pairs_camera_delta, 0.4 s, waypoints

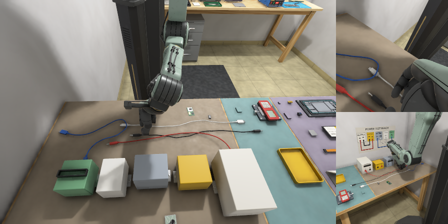R -99 69 618, -20 84 50, -26 -54 80, 10, tips 23 35 129, 24 77 131, 8 52 90, -13 48 80. Base. Camera 564, 3 -65 -76

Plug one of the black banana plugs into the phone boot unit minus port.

position x=-3 y=+4 z=+2 rotation rx=+1.6 ry=+0.0 rz=+0.4 grip=+1 thumb thumb_x=+0 thumb_y=+0 thumb_z=+0 index index_x=+0 index_y=-1 index_z=+0 middle middle_x=+0 middle_y=+0 middle_z=-1 ring ring_x=+0 ring_y=+0 ring_z=-1 | base forward=+0 left=+0 turn_left=+0.0
